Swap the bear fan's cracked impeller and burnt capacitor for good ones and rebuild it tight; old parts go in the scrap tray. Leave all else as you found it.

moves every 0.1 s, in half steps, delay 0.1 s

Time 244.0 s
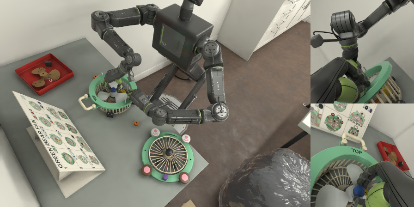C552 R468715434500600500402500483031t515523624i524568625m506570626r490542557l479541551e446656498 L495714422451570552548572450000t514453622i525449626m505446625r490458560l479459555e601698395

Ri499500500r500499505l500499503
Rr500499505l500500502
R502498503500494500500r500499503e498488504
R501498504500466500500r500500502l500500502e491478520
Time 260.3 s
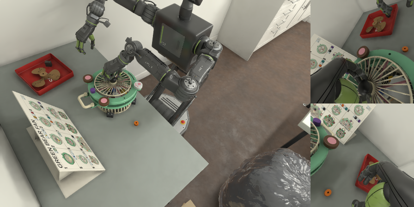C552 R427691482500600500432500427042t515518624i524575625m506575625r490540566l479539560e443651577 L468697435503600497599498512028t516476624i524433625m506432625r490457556l478458551e553662396

L503518500500508500500
L503518500501506502500
L503512500500506503500
L506506501t498485496
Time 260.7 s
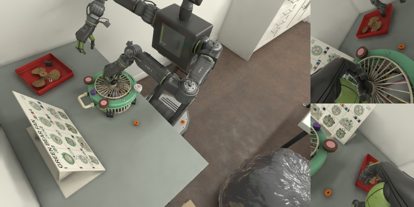C552 R427691482500600500432500427042t515518624i524575625m506575625r490540566l479539560e443651577 L468701435503600497600498507028t517476624i524433625m506432625r490457556l478458551e554665396

L503500500500502500500
L503498500
hold
Lt499489498i499504499m500507498
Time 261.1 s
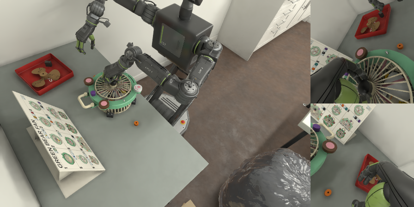C552 R427691482500600500432500427042t515518624i524575625m506575625r490540566l479539560e443651577 L468702435502600497600498505028t516475624i524433625m505432625r490457556l478458551e555666396

Lt500496499i500501499m500502499
Lt500501500i500499500m500499500
Lt500503500i500497500m500497500
L503496500t500505500i500495500m500495500
L503494500t499512500i500487500m500488500r500502503l500502504
L503492500t499509500i500489500m501490500l500501503
Lm501494500r500502507l501502506
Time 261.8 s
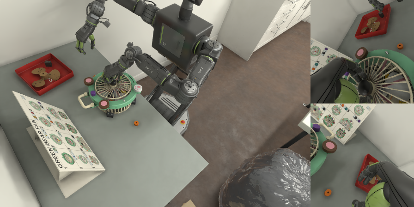C552 R427691482500600500432500427042t515518624i524575625m506575625r490540566l479539560e443651577 L468702435502600497600498505041t516482624i524426625m505425625r490457557l478459551e555666396

Lt499501500r500500504l501501503
Lr500500503l500500503
Lr500500502l500500502
L503496500r500500502
L503484500r500500502l500500502
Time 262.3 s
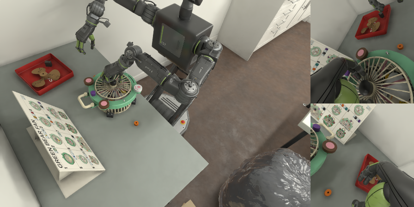C552 R427691482500600500432500427042t515518624i524575625m506575625r490540566l479539560e443651577 L468701435502600497600498505053t515487624i524419625m506419625r490459563l478460557e555665396

L503472500i500501500r500500502
L503468500l501500501
L504470499r500501501
L504478499
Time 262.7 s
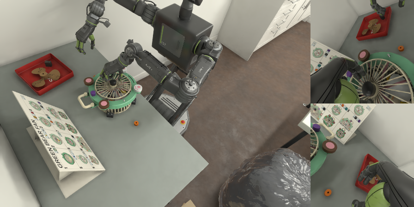C552 R427691482500600500432500427042t515518624i524575625m506575625r490540566l479539560e443651577 L468697435502600497600498505053t515487624i524419625m506419625r490459566l478460559e554663396

L503488500
hold
L503500500
L503508500
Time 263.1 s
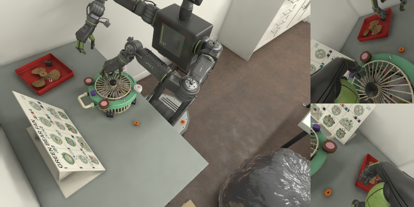C552 R427691482500600500432500427042t515518624i524575625m506575625r490540566l479539560e443651577 L468694435502600497600498505053t515487624i524419625m506419625r490460566l479460559e554662396

L503512500
L503508500
hold
hold
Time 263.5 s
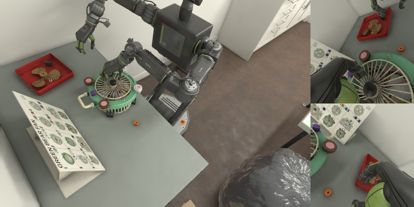C552 R427691482500600500432500427042t515518624i524575625m506575625r490540566l479539560e443651577 L468696435502600497600498505053t515487624i524419625m506419625r490460566l479460559e554663396

hold
Lt500501500i499498500m500501500
Lt500506501i498492501m499512495
Lt500515501i495483501m499529479
Lt500520499i494480499m500534460
Lt500518498i493485497m500523458
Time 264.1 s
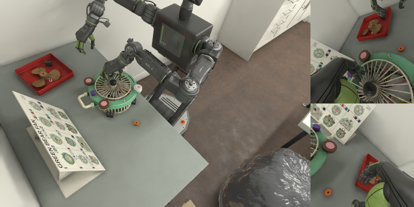C552 R427691482500600500432500427042t515518624i524575625m506575625r490540566l479539560e443651577 L468696435502600497600498505057t515494625i522410627m506434618r490460566l479460559e554663396

Li498492498m501508476
Li498497499m501502492
Lm500500495
hold
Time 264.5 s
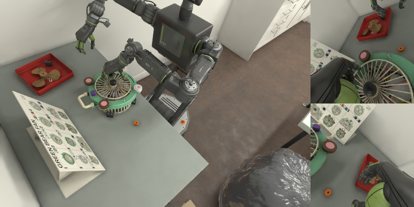C552 R427691482500600500432500427042t515518624i524575625m506575625r490540566l479539560e443651577 L468696435502600497600498505071t515512623i516395624m506457579r490460566l479460559e554663396

Rt500499500i499502500m500499500
Rt500493502i498509502m500490495
Rt500482501i495520501m499477480
Rt500475499i493525498m500471461
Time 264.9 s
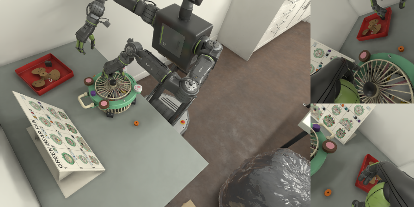C552 R427691482500600500432500427044t515516625i523578626m506572624r490540566l479539560e443651577 L468696435502600497600498505071t515512623i515395624m506457574r490460566l479460559e554663396

Rt501478497i494520496m501481457
Ri496511497m501493473
Rt500494499
Rm500500497
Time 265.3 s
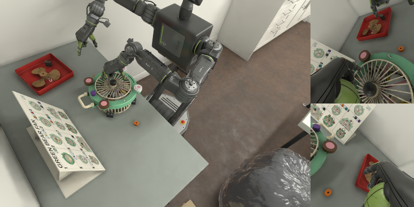C552 R427691482500600500432500427069t515490623i516604624m506544578r490540566l479539560e443651577 L468696435502600497600498505071t515512623i515395624m506457574r490460566l479460559e554663396

hold
hold
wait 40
R506508498t500515501i500483502 L511498491500496500500t500485501i500510501
R507520497t500516501i500481502 L519498482500490500500t500483501i500512501
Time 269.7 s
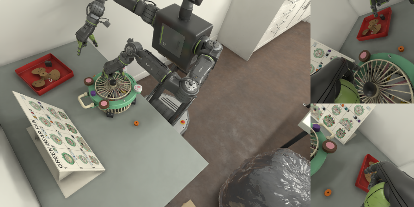C552 R427691482500600500432500427071t515489623i515605624m506544575r490540566l479539560e443651577 L468696435502600497600498505070t515511623i515395624m506457574r490460566l479460559e554663396

R509534493t500514501i500484501 L524498473501486502500t500486501i500513501e524492486
R512544490t500512500i500488500 L531498465501482502500t500488500i500513500e530492483
R514554489t500513500i500488500 L540498458500476500500t500486500i500513500
R516564488t500512500i500488500 L547498450500472500500t500487500i500511500
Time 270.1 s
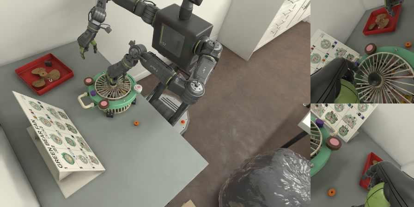C552 R429700480500600500432500427040t515508625i515582625m506544575r490540566l479539560e443653576 L474696428502600497598498517041t515491625i515414625m506457574r490460566l479460559e559662393

R516572488t500511500i500495500 L552500443501468502500t500489500i500512500
R516576485i500495500 L555502438501466502500t500499500i500504500
R516570485t500505499i500491499m500500499r500500499l500500499e487506474 L554508439501466502500t500499500i500503500
R516562488501500502500t500502500i499497500r499500500l500499500 L552520443501468502500t500498500i500503500
